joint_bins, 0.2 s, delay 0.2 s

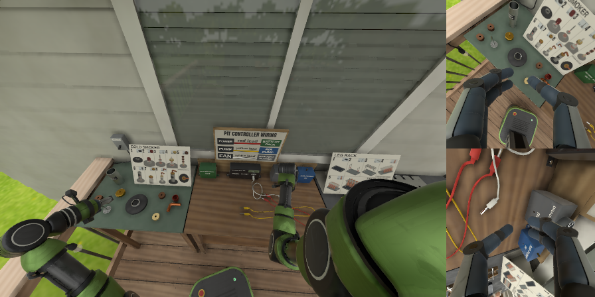R joints 34 7 93 -21 -105 -26, 461 -533 141, 40 -33 -86, 90 -4 43, 24, tips 0 -21 145, 12 20 147, -12 20 147. L joints 36 4 132 58 -105 92, 498 369 381, 57 8 -82, 30 -95 12, 23, tips 0 20 145, 12 -20 147, -12 -20 147. Torso joints 826. Base. Head -17 46. Camera 110 -24 974, 66 -21 -72, -30 -95 0

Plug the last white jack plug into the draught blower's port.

132 131 121 143 124 153 48 128 128 128 128 128 128 128 128 128 128 128 128 128 128 128 47 128 128 128 128 128 128 128 128 128 128 128 128 128 128 128
